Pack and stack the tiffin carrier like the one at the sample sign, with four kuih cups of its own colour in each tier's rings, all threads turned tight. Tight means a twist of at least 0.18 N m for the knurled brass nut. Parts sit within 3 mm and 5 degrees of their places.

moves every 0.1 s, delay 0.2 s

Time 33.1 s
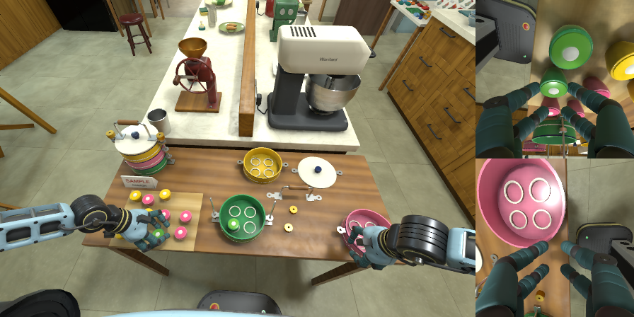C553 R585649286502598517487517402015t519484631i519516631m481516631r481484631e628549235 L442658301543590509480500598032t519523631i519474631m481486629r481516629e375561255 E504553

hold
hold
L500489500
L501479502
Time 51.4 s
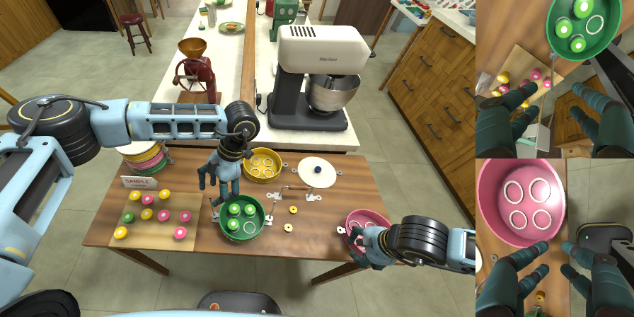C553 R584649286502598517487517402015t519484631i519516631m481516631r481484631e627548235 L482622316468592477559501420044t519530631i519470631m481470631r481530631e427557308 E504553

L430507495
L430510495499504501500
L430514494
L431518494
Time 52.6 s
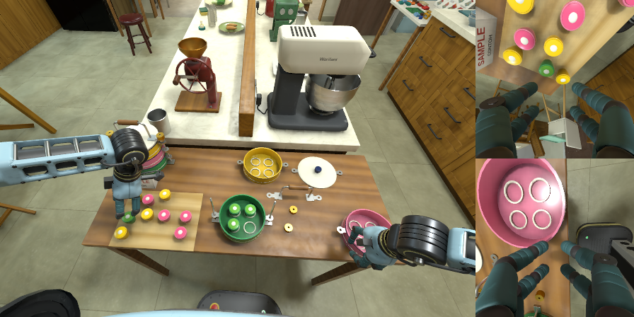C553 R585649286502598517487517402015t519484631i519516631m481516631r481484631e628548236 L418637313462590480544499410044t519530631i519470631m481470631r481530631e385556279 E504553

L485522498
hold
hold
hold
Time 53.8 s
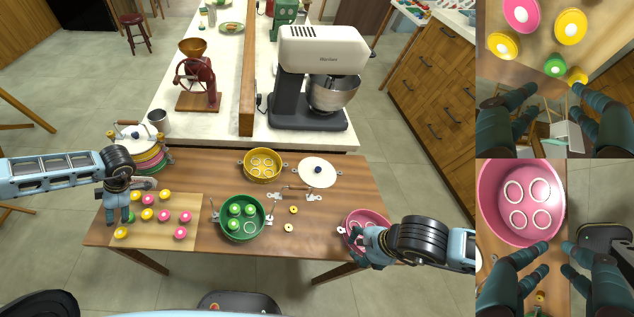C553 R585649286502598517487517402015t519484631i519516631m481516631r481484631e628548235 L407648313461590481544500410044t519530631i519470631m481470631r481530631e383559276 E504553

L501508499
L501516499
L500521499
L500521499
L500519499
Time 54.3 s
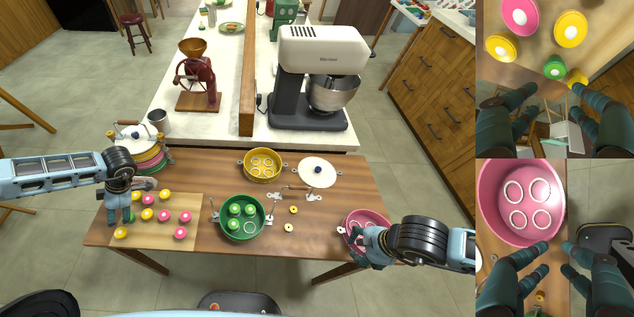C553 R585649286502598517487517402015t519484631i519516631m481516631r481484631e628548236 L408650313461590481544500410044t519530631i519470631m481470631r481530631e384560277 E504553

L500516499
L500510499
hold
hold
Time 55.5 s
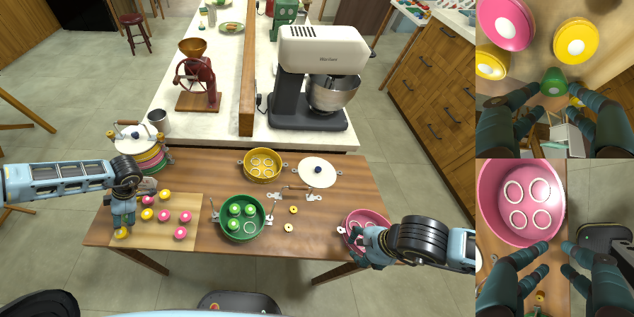C553 R585649286502598517487517402015t519484631i519516631m481516631r481484631e628548235 L408658313461590481544500410035t519525631i519473632m481478631r481523631e386563280 E504553

Li500510498
Lt500493498i500510498
Lt500494499
hold
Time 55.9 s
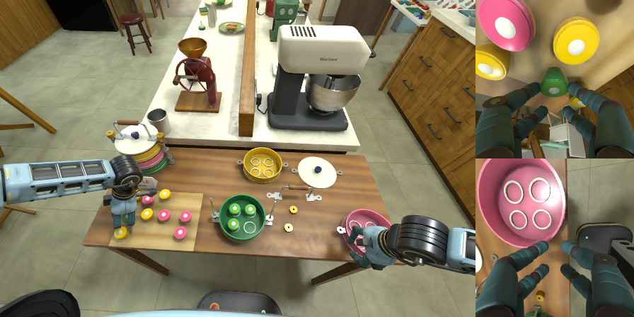C553 R585649286502598517487517402015t519484631i519516631m481516631r481484631e628548235 L408658313461590481544500410033t519524631i519474631m481484630r481518630e386563279 E504553

hold
L501489498
L503478497
L510469494500501501500
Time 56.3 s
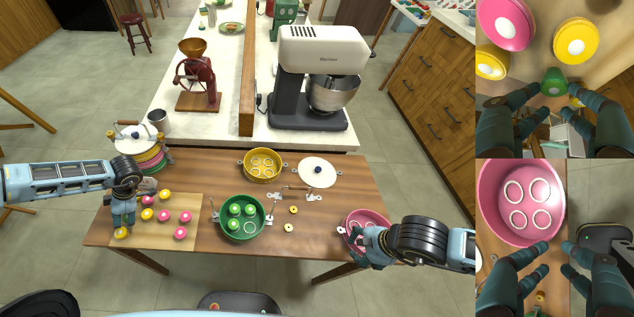C553 R585649286502598517487517402015t519484631i519516631m481516631r481484631e628548235 L408658313461590481544500410033t519523631i519474631m481486629r481516629e386563279 E504553

L519465490500504501500
L532465486500510500500
L542466483500515500500
L551470482500521500500e511495517
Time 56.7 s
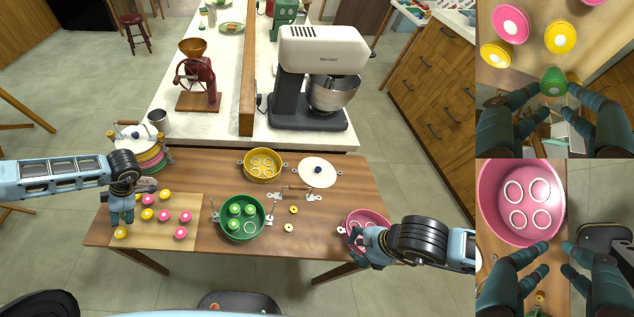C553 R585649286502598517487517402015t519484631i519516631m481516631r481484631e628548235 L412648311460590482542500409033t519523631i519474631m481486629r481516629e384560277 E504553

L557473483500525500500e518496526
L560477485499528500500e525498533
L562479486499529500500e534501538
L563482488499529500500e542501541
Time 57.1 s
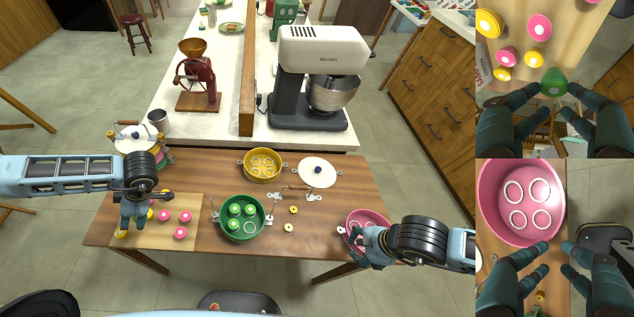C553 R585649286502598517487517402015t519484631i519516631m481516631r481484631e628548236 L428639306457590493519501402033t519523631i519474631m481486629r481516629e386558281 E504553

L564484490500529500500e548502541
L565485493500529500500
L565487496500528499500
L565489498500528499500
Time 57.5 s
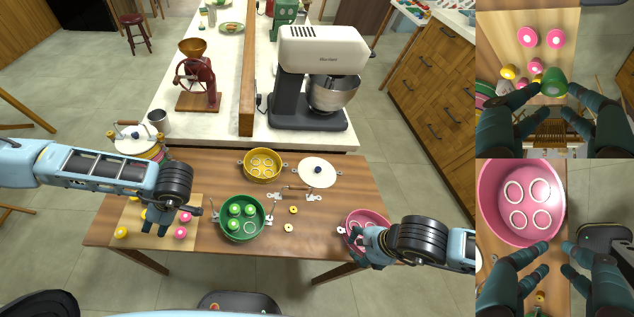C553 R585649286502598517487517402015t519484631i519516631m481516631r481484631e628549235 L449633302456590507485500401033t519523631i519474631m481486629r481516629e399558294 E504553

L565490500500528499500e563490527
L566492502500528499500e565488522
L565493504500528500500
L564496507500526499500
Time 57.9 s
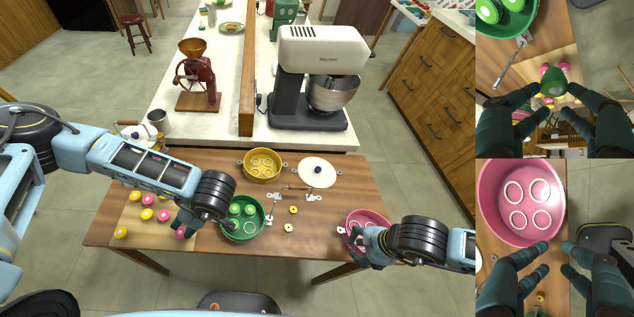C553 R585649286502598517487517402015t519484631i519516631m481516631r481484631e628548235 L468629302460590518458500409033t519523631i519474631m481486629r481516629e418558305 E504553

L563498509500524499500
L558502511500519499500
L553506512500513499500
L542513511
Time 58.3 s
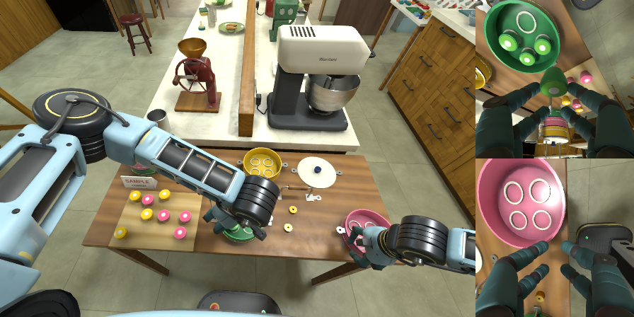C553 R584650286502598517487517402015t519484631i519516631m481516631r481484631e627549235 L492628305468590530431500427032t519523631i519474631m481486629r481516629e438556309 E504553

L532517509500504499500
L518514506
L508508503
hold
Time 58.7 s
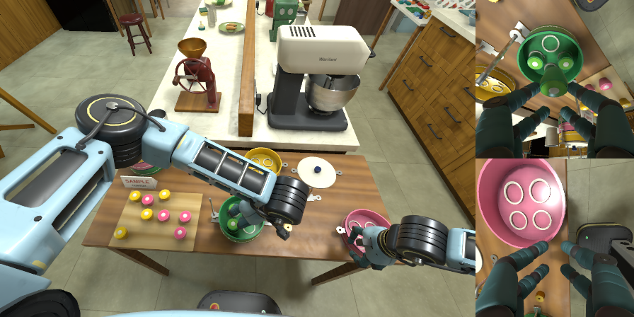C553 R584650286502598517487517402015t519484631i519516631m481516631r481484631e627549235 L506632308470590532425499434032t519523631i519474631m481486629r481516629e451558308 E504553

hold
hold
hold
hold
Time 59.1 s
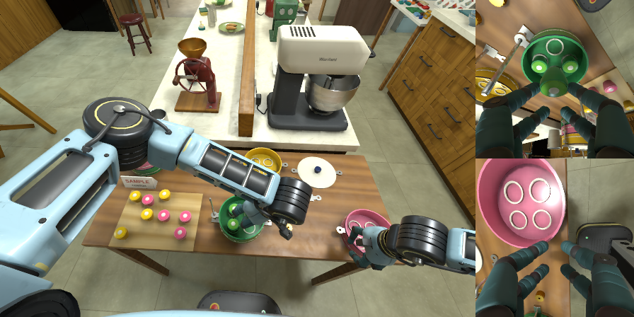C553 R584649286502598517487517402015t519484631i519516631m481516631r481484631e627549235 L508633309471590533425500434032t519523631i519474631m481486629r481516629e453559308 E504553

hold
L498500499
hold
L498500499
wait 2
L498510499
L498521499
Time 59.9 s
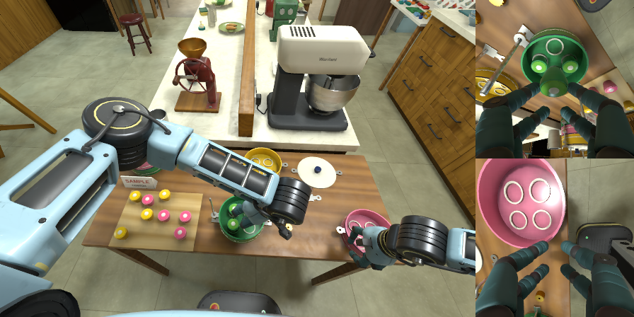C553 R584650286502598517487517402015t519484631i519516631m481516631r481484631e627549235 L507634309471590533425500434032t519523631i519474631m481486629r481516629e453559308 E504553

L498530498
L498534499
L499536498
L499535498
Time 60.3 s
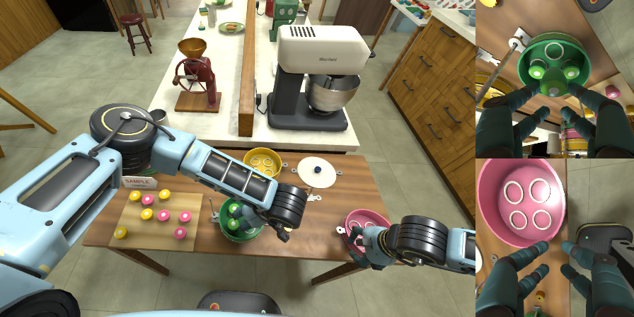C553 R584650286502598517487517402015t519484631i519516631m481516631r481484631e627549235 L507640309471590533425499434032t519523631i519474631m481486629r481516629e454562307 E504553

L499531499
L499527499
L499521499
L499516498500500499500t500495499i500507499
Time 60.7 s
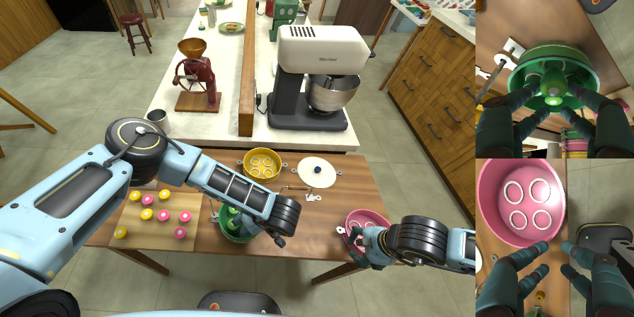C553 R584650286502598517487517402015t519484631i519516631m481516631r481484631e627549235 L507652309471590533425499434032t519523631i519474631m481486629r481516629e456568306 E504553

L499510499t500498500i500502500
Lt500501500i500499500m500499500r500501500
Lt500504500i500497500m500496500r500503500
Lt500505499i500495499m500494500r500506500
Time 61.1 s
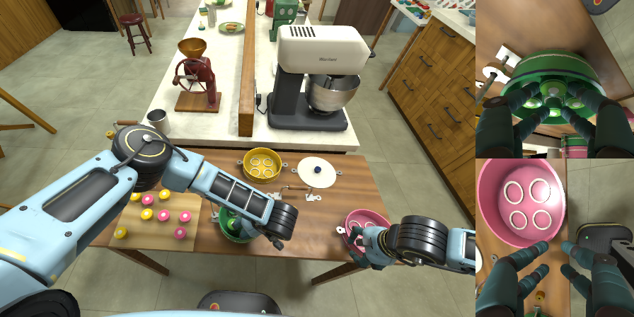C553 R584650286502598517487517402015t519484631i519516631m481516631r481484631e627549235 L507657309471590533425500434034t519524631i519473631m481486629r481516629e457571305 E504553

Lt500507500i500494500m500488501r500511501
Lt500503500i500498500m500489502r500510502
Li500501500m500491501r500508501
Lr500505501
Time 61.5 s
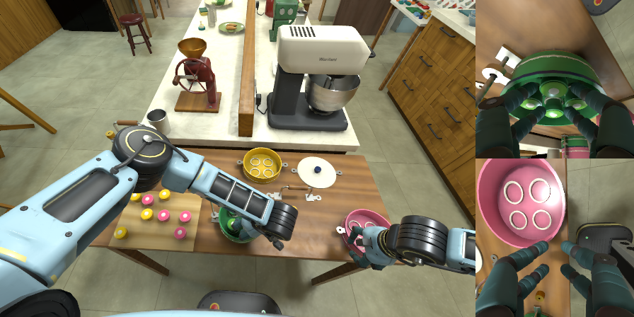C553 R584650286502598517487517402015t519484631i519516631m481516631r481484631e627549235 L507657309471590533425500434045t519530631i519468631m481478630r481523630e457571304 E504553

Lm500497500
hold
hold
R510500496500499500500 L499488499
R522501494 L499476499e495491504
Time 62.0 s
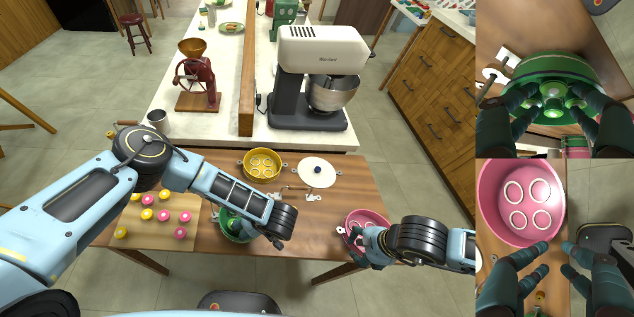C553 R584650286502598517487517402015t519484631i519516631m481516631r481484631e627549235 L507657309471590533425500434044t519530631i519470631m481471631r481529631e457571304 E504553

R533500491500498500500 L499463499
R538500490 L498455500
R536502491500498499500 L498450500
R532505492e495481507 L497447501
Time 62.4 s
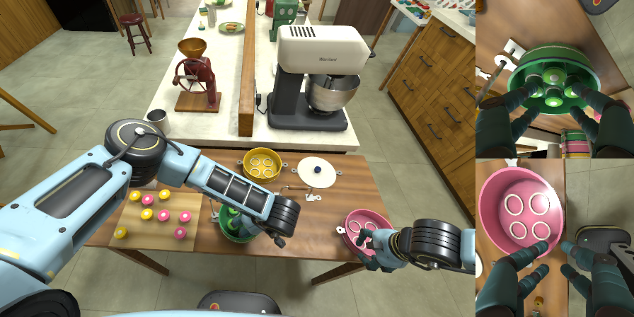C553 R591650284501598517489517402015t519484631i519516631m481516631r481484631e626540238 L507649309472590533425500434044t519530631i519470631m481471631r481530631e455568306 E504553

R521505494 L490446506
L480447513499501500500
L465455522498503499500
L451465527497505498500
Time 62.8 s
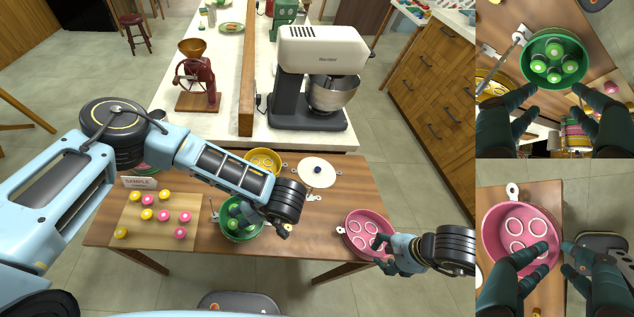C553 R601652282502598517490517402015t519484631i519516631m481516631r481484631e624532241 L505632310472590533425500434043t519530631i519470631m481471631r481530631e451559308 E504553

L440478528497507498500e428483495
L433489525496507497500e425487487
L431501520496508497500e424495479
L429510514496508498500e425497472
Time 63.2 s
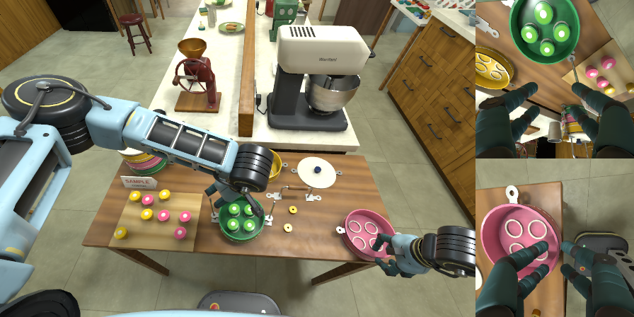C553 R602652282502598517490517402015t519484631i519516631m481516631r481484631e624532241 L490622319476592531421500439043t519530631i519470631m481471631r481530631e433550309 E504553

L430519508496508498500
L432525502496507498500
L435532496496507498500
L439537492496507498500
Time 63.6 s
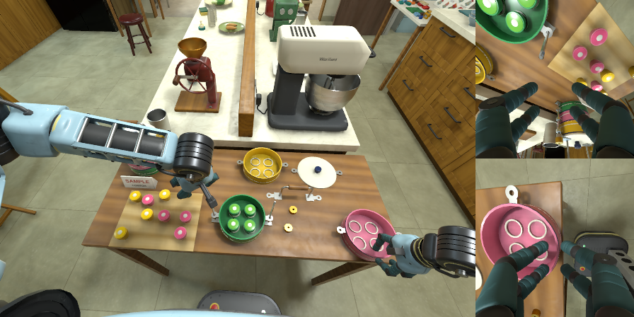C553 R602652282502598517490517402015t519484631i519516631m481516631r481484631e624532241 L471624324482594529416500446043t519530631i519470631m481471631r481530631e408549301 E504553

L447540489496506498500
L455541488497505499500
L467540488
L477536490
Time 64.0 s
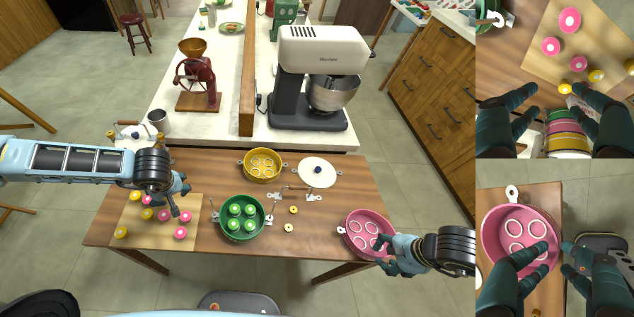C553 R602652282502598517490517402015t519484631i519516631m481516631r481484631e625532241 L449637322487596526411501454043t519530631i519470631m481471631r481530631e391552288 E504553

L487525493
hold
L498504498500500500500
hold
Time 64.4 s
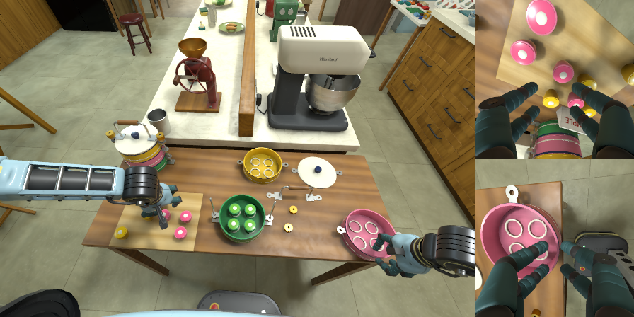C553 R602652282502598517490517402015t519484631i519516631m481516631r481484631e625532241 L442648320488596525411500455043t519530631i519470631m481471631r481530631e387556282 E504553

hold
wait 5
R499508499
R499516499
R499521499
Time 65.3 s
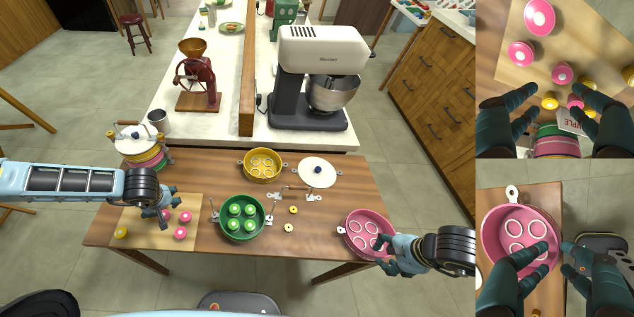C553 R602652282502598517490517402015t519484631i519516631m481516631r481484631e625532241 L441649319488596525411500455043t519530631i519470631m481471631r481530631e387557282 E504553

R500521500
R500518499
R499515499
R499510499
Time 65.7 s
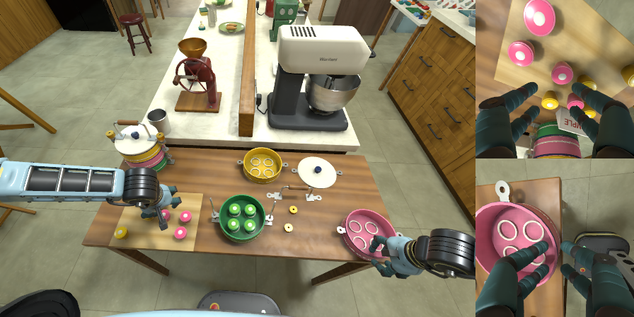C553 R602657282502599517490517402015t519484631i519516631m481516631r481484631e627540239 L441649319488596525411500455043t519530631i519470631m481471631r481530631e387557282 E504553

hold
hold
Rt500506500i500495500m500495500r500505500
R500499499
